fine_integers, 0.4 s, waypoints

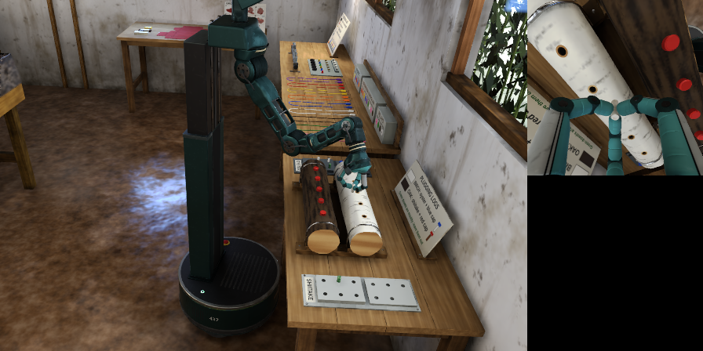R 540 -215 178, -1 1 -100, -63 77 1, 7, tips 0 -12 135, 10 6 135, -11 6 135. Base. Camera 475 -1667 1063, -16 84 -51, 98 22 5
54041,-21473,17782,10542,-29553,-163,722,0,-1155,13520,1015,586,13524,-1079,623,13513,0,0,0

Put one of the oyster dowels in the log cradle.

58232,-30035,17430,9213,-30049,-42,0,0,-636,13212,300,135,12985,-454,216,13034,0,0,4
